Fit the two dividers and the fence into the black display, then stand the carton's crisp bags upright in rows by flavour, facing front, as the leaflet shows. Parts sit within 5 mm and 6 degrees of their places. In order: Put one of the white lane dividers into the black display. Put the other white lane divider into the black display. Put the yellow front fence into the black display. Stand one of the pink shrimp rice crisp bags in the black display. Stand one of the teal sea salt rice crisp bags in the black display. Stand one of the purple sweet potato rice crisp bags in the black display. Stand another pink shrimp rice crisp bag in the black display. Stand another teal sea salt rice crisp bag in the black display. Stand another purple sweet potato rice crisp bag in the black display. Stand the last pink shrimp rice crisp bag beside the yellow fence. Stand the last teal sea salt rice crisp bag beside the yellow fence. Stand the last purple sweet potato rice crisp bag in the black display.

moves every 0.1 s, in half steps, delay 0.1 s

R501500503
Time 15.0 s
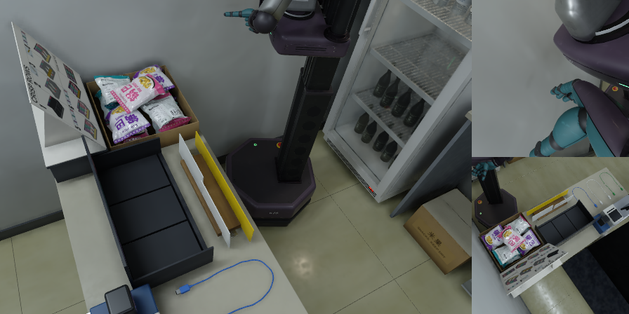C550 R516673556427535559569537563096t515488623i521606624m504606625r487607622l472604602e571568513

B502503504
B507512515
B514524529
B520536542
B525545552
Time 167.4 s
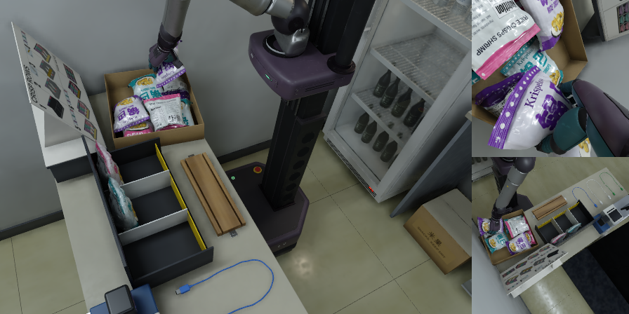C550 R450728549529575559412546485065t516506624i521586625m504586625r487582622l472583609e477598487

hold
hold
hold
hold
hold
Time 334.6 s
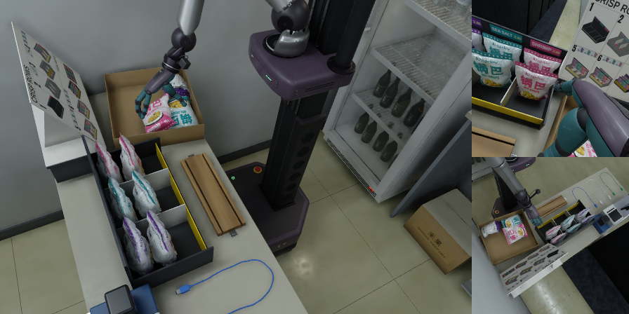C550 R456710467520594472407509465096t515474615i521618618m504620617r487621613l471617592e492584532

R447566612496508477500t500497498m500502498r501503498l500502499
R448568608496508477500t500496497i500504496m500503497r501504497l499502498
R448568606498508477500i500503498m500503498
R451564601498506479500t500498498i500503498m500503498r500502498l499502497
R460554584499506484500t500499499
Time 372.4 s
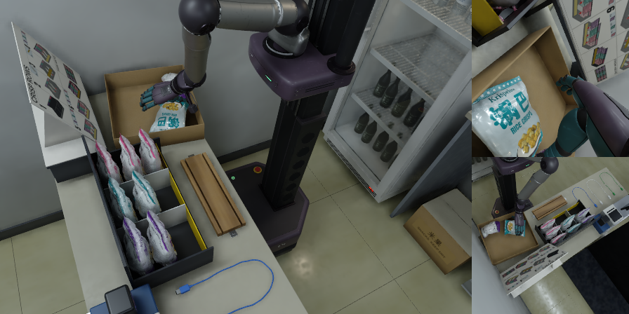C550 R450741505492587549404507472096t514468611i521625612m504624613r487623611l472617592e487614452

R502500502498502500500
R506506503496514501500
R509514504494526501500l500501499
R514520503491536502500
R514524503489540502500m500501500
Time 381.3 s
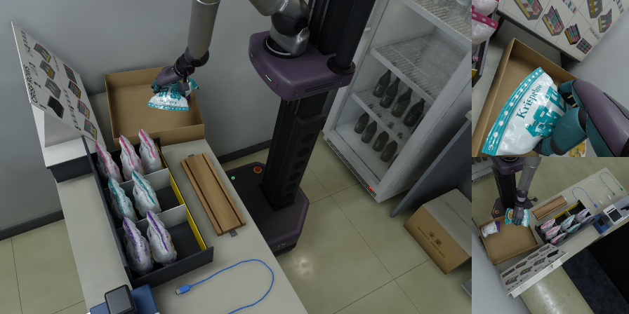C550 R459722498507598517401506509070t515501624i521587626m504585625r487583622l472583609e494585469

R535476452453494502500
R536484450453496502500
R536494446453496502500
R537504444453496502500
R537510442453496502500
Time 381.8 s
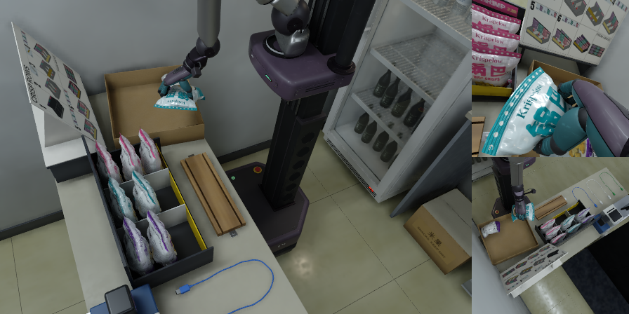C550 R466718485505599484400506503070t515501624i521587626m504585625r487583622l472583609e492578494

R537514440451496501500
R537516440451496501500
R537516440451494501500e443580567
R537516440453494502500e446590561
R537518440453496502500e447600555
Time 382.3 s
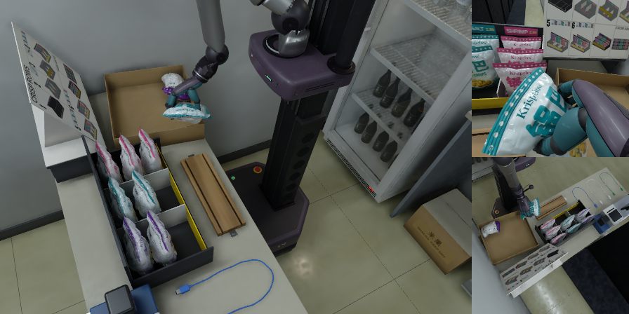C550 R473721471505588452400505498070t515501624i521587626m504585625r487583622l472583609e481590511

R537518440453496502500e453610556
R537518440453496502500
R537518440453496502500
R537520440453496502500
R535520439455496502500
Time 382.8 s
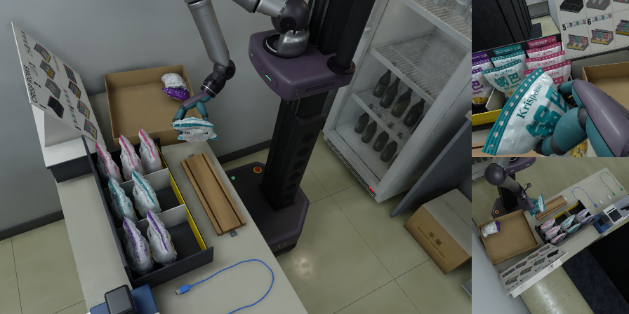C550 R481724457506566425400502493070t515501624i521587626m504585625r487583622l472583609e471613522

R535520439455496502500
R536520437455494502500
R537522440455494502500
R535526439455496500500
R535534443457496500500
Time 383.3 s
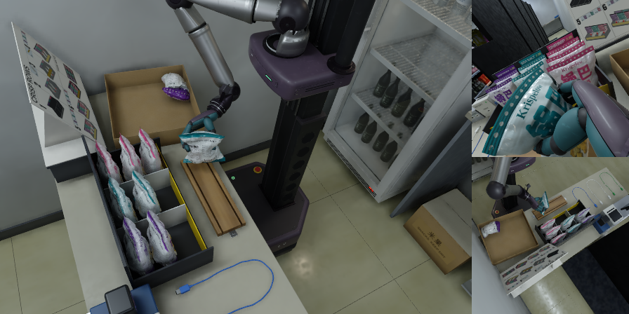C550 R488728443509538408401497490070t515501624i521587626m504585625r487583622l472583609e468641526

R526548456467498500500
R517558473480498500500t500503501i500500499m500501500r500499500
R510560488t500493500i500510498m500511498r500510499l499511498
R505552497t500476494i500526493m500524495r500526495l499525490
R504534501t499470487i500537485m500535488r500538488l497536480
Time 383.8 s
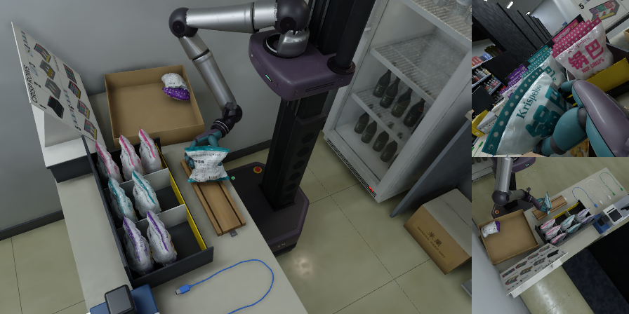C550 R492738435510520403401495489080t515497624i521592624m504591625r487588622l472589608e470664523

R506518501t500473484i500530486m500532486r501531488l499526483
R508506501t499485489i500517490m500520490r501518492l500513490
R508502501t501495494r500510494l500506493
hold
R506498503t501500500
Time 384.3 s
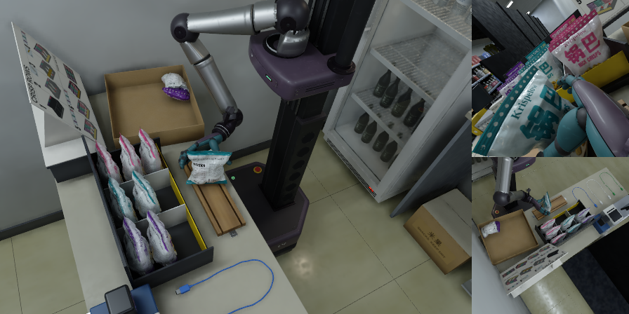C550 R493742435510520403401495489096t515466608i521627609m504627611r488626608l470620589e471668522

R504498503
hold
hold
hold
hold
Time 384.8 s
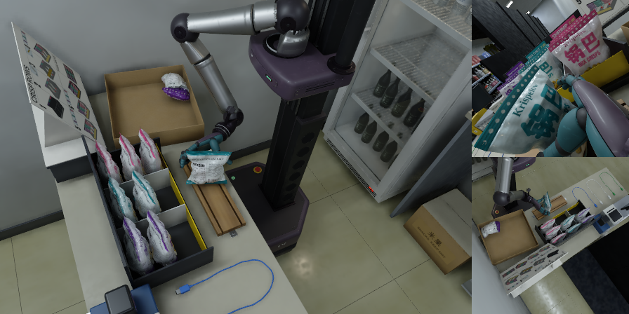C550 R493741435510520403401495489096t515466609i521627609m504627611r487628607l471621588e471668522

hold
R502500498
hold
hold
hold
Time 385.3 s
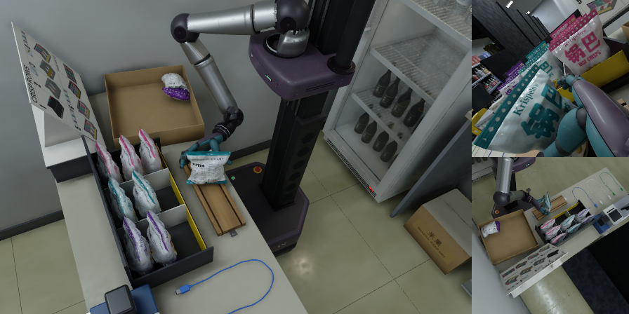C550 R494742435510520403401495489096t515466609i521627609m504627611r487628607l471621588e471668522

hold
hold
hold
hold
hold
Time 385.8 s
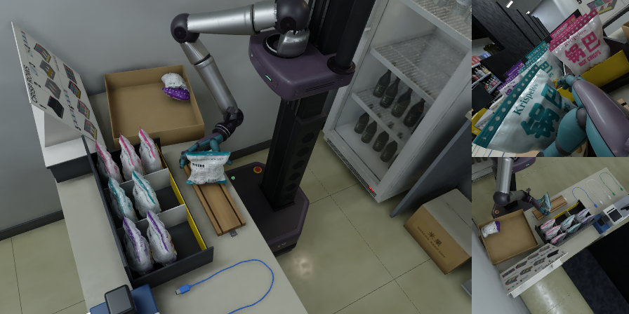C550 R494742435510520403401495489096t515466609i521627609m504627611r487628607l471621588e471668522

hold
hold
hold
hold
hold
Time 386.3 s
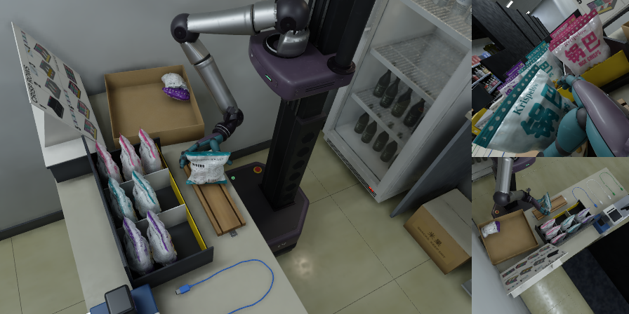C550 R494742435510520403401495489096t515466609i521627609m504627611r487628607l471621588e471668522

hold
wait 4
R501496506
R499486530506500501500
R494472558513500504500t500502502i500498502m500498501r500498502l500501499
R491458570520494512500t500504502i500498501m500499500
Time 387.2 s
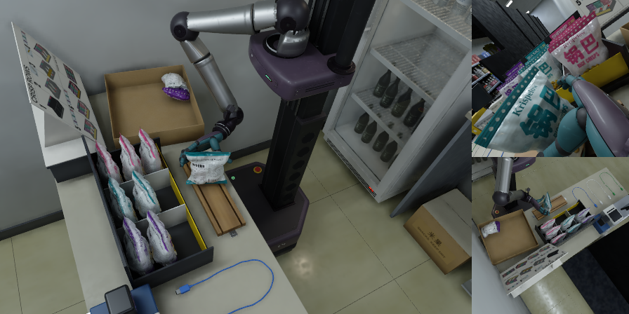C550 R493741437510522403401495489096t515466609i521627609m504627611r487628607l471621588e471667522

R494450566521488518500t500503503i500495504m500495504r500496504l501498502
R496448544520482526500t500502502i500499501m501500500r500496503
R500448524515476529500t500503502i500498501m501500500r500495504l501496504
R501450508512474533500t500503502i500495504m500496504r500495504l501496504
R504452503512472533500t500506504i500495504m500490508r500495504
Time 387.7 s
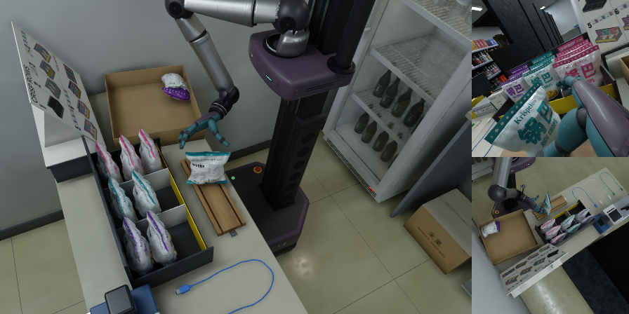C550 R492731448516538409405482476096t515471612i521624612m504625612r488622612l472618591e468648525

R504452503512474535500t500508505m500493506r500495504l500496504
R504452503512474535500t500508506i500495504m500494504r500494504l500495504
R504450503512474535500t500507504i500495503m500494503r500494504l500495504
R504450503512472533500t500505503i500492505r500494503l500495504
R502452502512472533500t500505503m500495503r500494503l500495504
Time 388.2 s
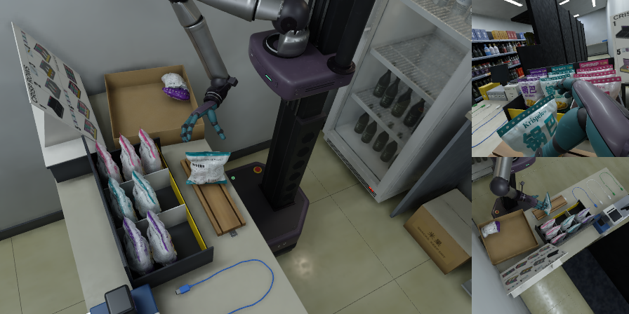C550 R493721449521551417419462456096t515481620i521616618m504614621r488614618l472611597e467631519

R504456501512472533500t500506504i500490506m500496503r500494503
R502462498512474533500i500495503m500496503l500494504
R503468494512474533500t500507502i500494503m500495502r500496501l500494504
R504476491512474535500i500495501m500494501r500495501
R505484485514474535500i500496501m500495500r500494500l500497502
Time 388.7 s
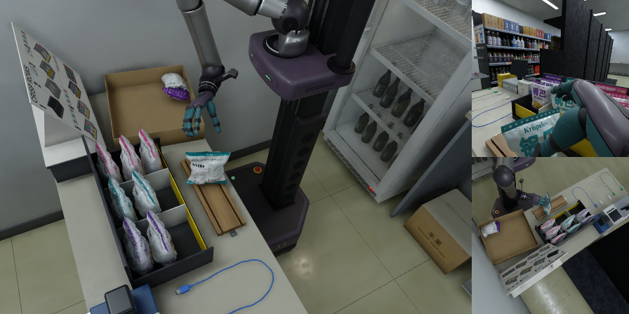C550 R493714449523563426438451439096t515488623i521607624m504608625r488607621l472604602e469614512

R505488483512474535500t500505501i500497501m500495501r500494500l500497502
R506490481512472533500t500506501i500493501m500494501r500495500l500497502
R506492481512472533500t500506500m500494500r500495500l500496502
R506494481514474533500t500505500i500490500m500490500r500494500
R506494481512474535500t500504500i500497500m500496500r500495500l500496502
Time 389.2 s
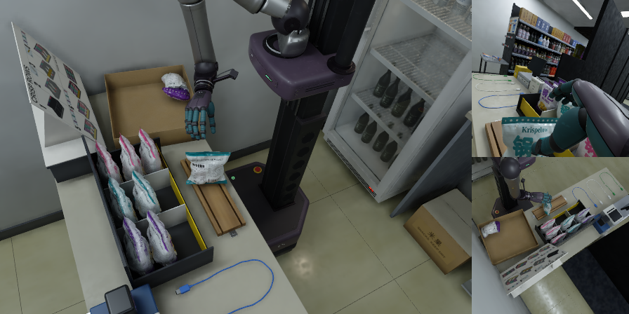C550 R494712445519577439468445422084t515498625i521596626m504598625r488597621l472597606e473604504

R506492481512474535500t500505500i500497500m500495500r500495500l500496502
R506492481512474533500t499505500i500496500m500495500r500495500l500496502
R507494483512474533500t499504500i500497500r500495500l500496502
R507494485511476528500t500504500i500497500m500495500r500495500l500496501
R506496487510480524500t500504500i500497500m500496500r500496500l500496501
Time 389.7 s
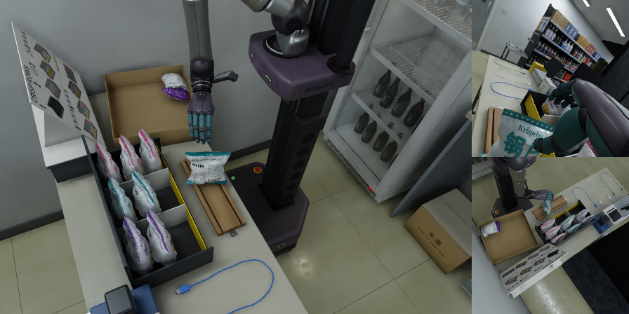C550 R494711441509586449498449414071t515504624i521590626m504589625r488589621l472591609e478595495

R503496492507488516500t500504500
Ri500497500
Rt500503500i500500499
Rt500507500i500497500m500497500
Rt500501500i501500500m500499500
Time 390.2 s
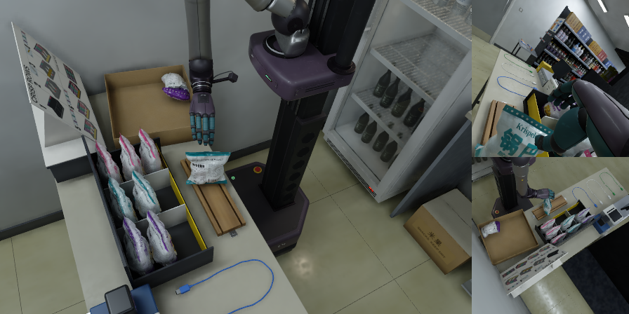C550 R494710440505588453508453412063t515508624i521586626m504586625r488586621l472588609e481591491

Rt500498500i500499500
R503514496t500501500i500499500m500499500r500496500l500496500
R506544487500502502500t500507500i500496500m500498500
R508568481500504500500t500504500i500495500m500495500r500495500l500495500
R508582479t500503500i500495500m500495500r500495500l500496500
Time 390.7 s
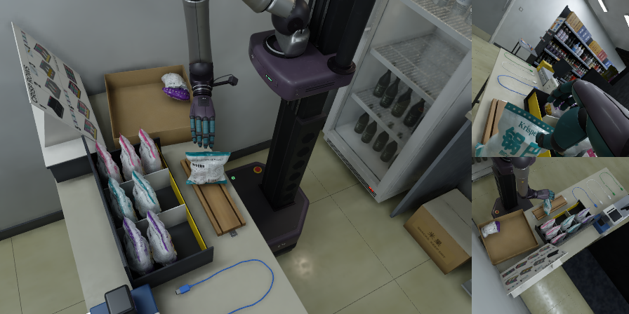C550 R495715438504588453508453412055t515514625i521583625m504583625r488583621l473584609e480593490

R505578483t500503500i500495500m500495500r500495500l500495500
R506568487t500500499i500499500m499500500
R503550492t500505500i500497500m500499500r500495500l500495500
R503530496t500503500i500495500m500495500l500496500
Rt500511500i500488500m500488500r500488500l500488500
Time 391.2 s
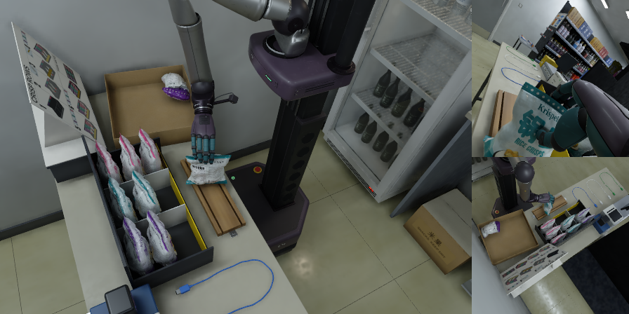C550 R495729435504588453507453412046t515517624i521578625m504579625r488576621l473578609e472610487

Rt500511500i500488500m500488500r500488500l500488500
Rt500511500i500487500m500487500r500488500l500488500
Rt500510500m500489500r500495500l500495500
Rt500504500i500494500m500494500r500495500l500495500
Rt500505499i500495499m500495499r500496500
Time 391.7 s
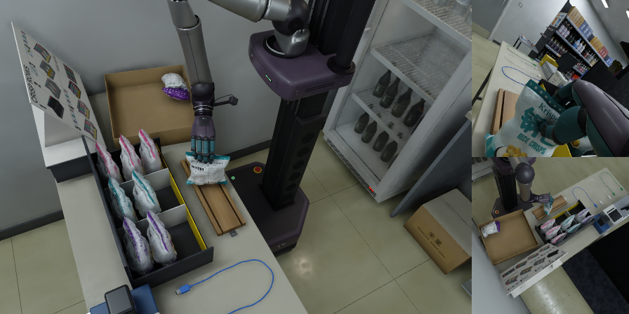C550 R495730435504588453507453412018t515529625i521563626m504562626r488563622l472564609e471612487

Ri500497499m500498499r500492500l500493500
Rt501508498i500496499m500497499l500494500
Rt501509498i500496499
Rm500498499
hold
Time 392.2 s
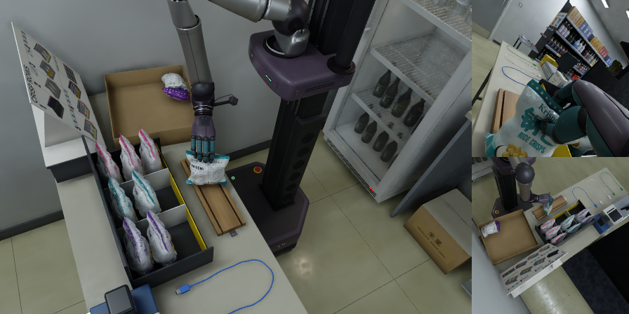C550 R495730435504588453507453412012t515532624i521559625m504559625r488555622l472557610e471612487

R502478502500502502500t500507498i500497499m500498499r500498500l500499500
R502446502500504502500
R498412498500510502500
R495392493500516500500
R485400483500526500500m500499500
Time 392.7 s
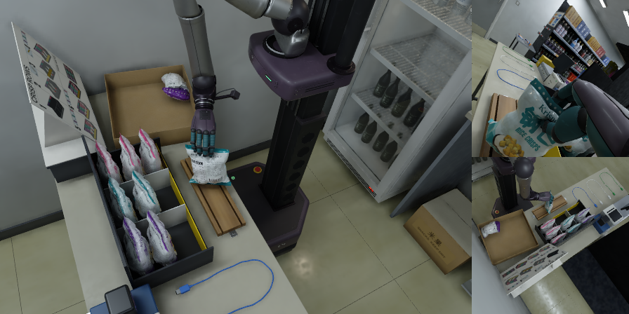C550 R495721435501588453504453412009t516534624i521558625m504557624r488554622l472556610e474605488

R474420473500534502500
R464446463500540502500i499497499
R459462458500542502500l500499500
R457472458502544502500
R459474460502544502500m500499500
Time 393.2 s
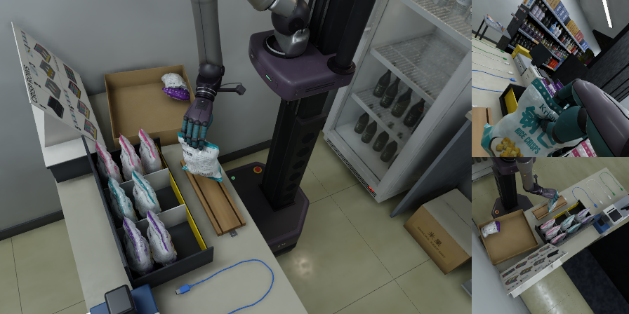C550 R487707428489589455481454414008t516535624i521558625m504557625r488554622l472556610e484588488

R459478460502544502500
R457480458501544504500
R453486457501546504500
R449490456501546504500
R445496457502544502500
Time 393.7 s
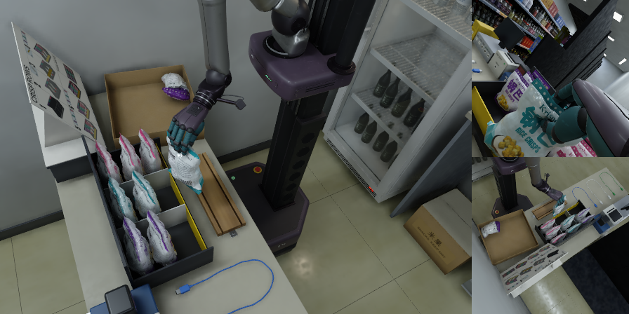C550 R477703418473589463454454424008t516535624i520557625m504557625r488554622l472555610e489585479

R443500457502544502500
R444504459502542502500
R452504465502536502500
R466504475502526502500
hold
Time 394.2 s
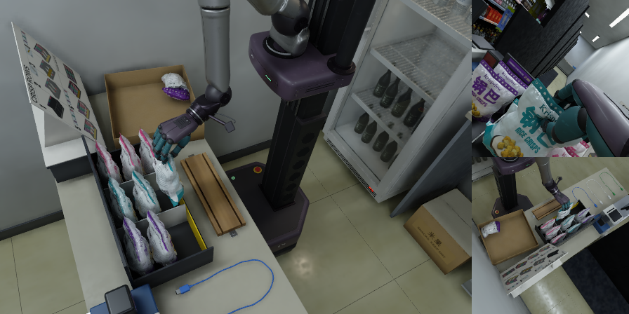C550 R465704410463589473434454440007t516535624i520557625m504557625r488554622l472555610e493586469

hold
hold
hold
hold
hold
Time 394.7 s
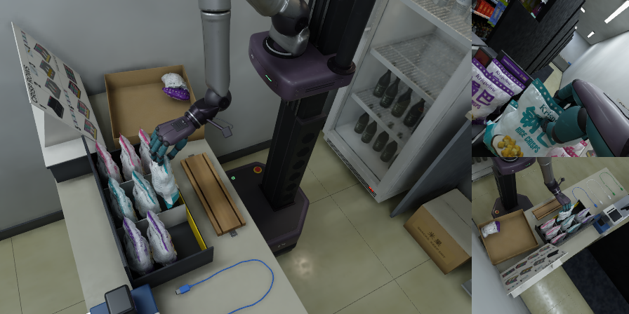C550 R463704409461589475432454443007t516535624i520557625m504557625r488554622l472555610e494587466

hold
Rt500505499
hold
Rr500499499
Rt500505499
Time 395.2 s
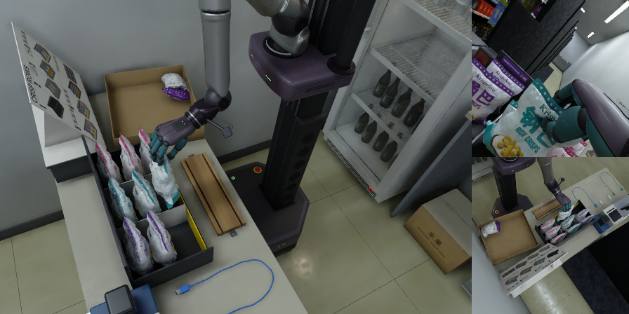C550 R463704409461589475432454442007t516535624i520557625m504557625r488554622l472555610e494587466

Ri500497500m500499500
R504496501503500505500r500499500
R510494492514498513500t500506498i500496499m500498499r500498500l500499500
R515494482525496521500l500498500
R520494477530496526500
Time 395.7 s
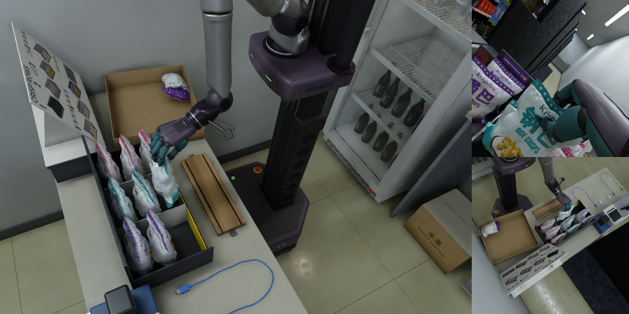C550 R464703408458588479434454440006t516536624i520557625m504556625r488553622l472555610e495587465

R520500477532496526500
R518516481528496523500
R515532484521498518500
R514542480512500510500
R514546478
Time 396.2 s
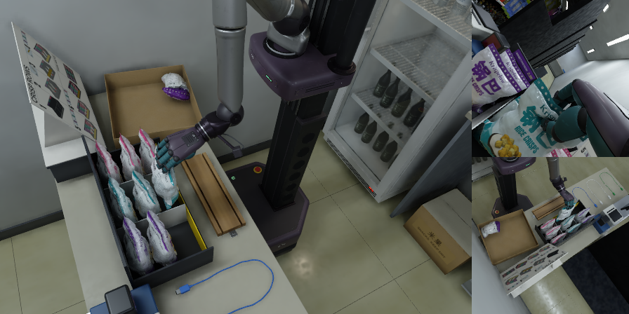C550 R467706404444583495444457429005t516536624i520556625m504556624r488552622l472553610e503589453

R511550482500500500500
R507556497492500497500
R494560521481498491500
R485560540474500487500
R481560549472500487500
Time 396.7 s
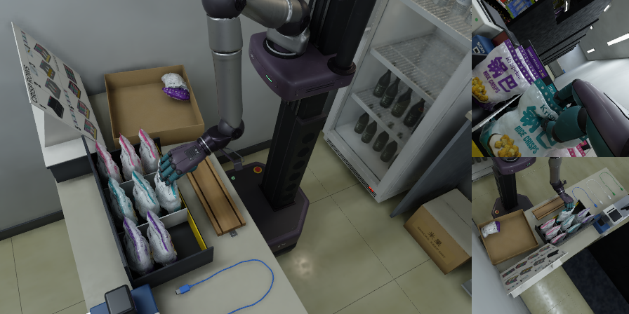C550 R468718402446583491443455431005t516536624i520556625m504556624r488552622l472553610e500600446

R484556544476500487500t500504499i500498499r499500500l500501500
R493552529483500491500t499497500i500505500m500506501r499508501l499507500
R497542516t499488501i501513501m500514501r500518501l499516500
R503526507t499484501i500516501m500514501r500522500l499519500
Rt500486500i500514500m500513500r501515499l501514500
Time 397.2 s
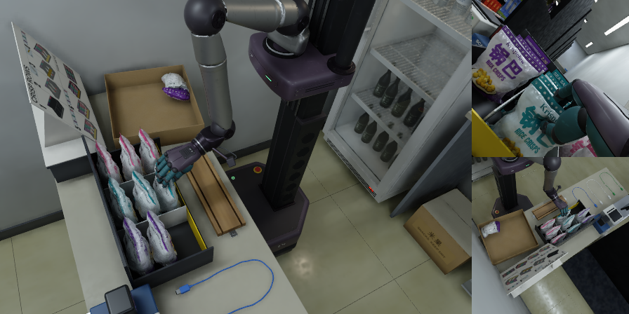C550 R465730408452585480439451438020t515529624i521564625m504564625r487564623l471564610e490613449

Rt500490500i500507500l501510499
Rt500493500l502505499
Rt500495500
hold
Rt501499500
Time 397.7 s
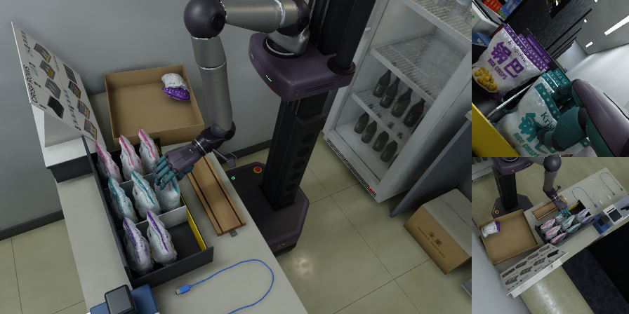C550 R466731408452585480439451438043t514517624i521575626m504574625r488574622l473577609e490614448

R499498504
Rt501500500
Rt501501500
hold
Rt501501500
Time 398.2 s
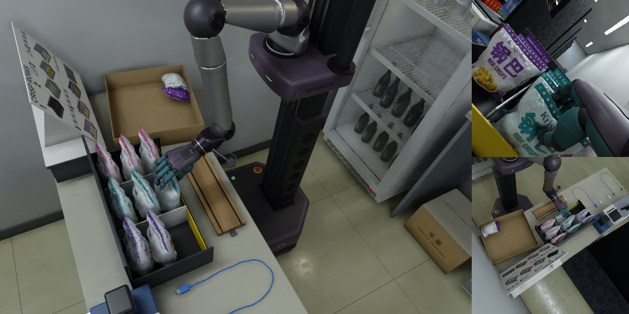C550 R465731408452585480439451438042t515517624i521575626m504574625r488574622l473577609e490614448

Rt500501500
hold
Ri500501500m500501500r500501500l500501500
R505480505
R509456506t500498501i500502500m500502500r500502500l500502500
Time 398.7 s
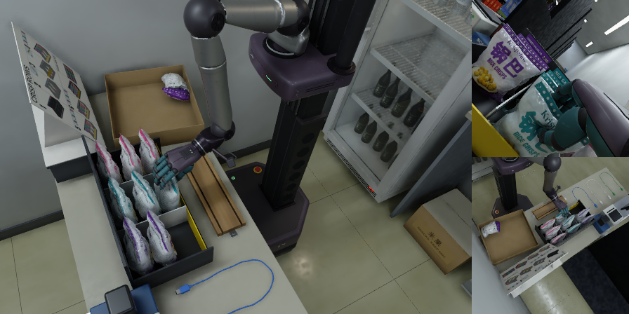C550 R465731408452585480439451438041t515519624i521575626m504575625r488575622l473577609e490614448

R515434509t500497501r500502500
R518424511t500496500i500503500m500504500r500504500l500504500e516430525
R526418515t500495500i500505500m500506500r500506500l500506500
R531416518t500498500i500503500m500503500r500503500l500503500
R531428520t500494500i500506500m500506500r500506500l500505500
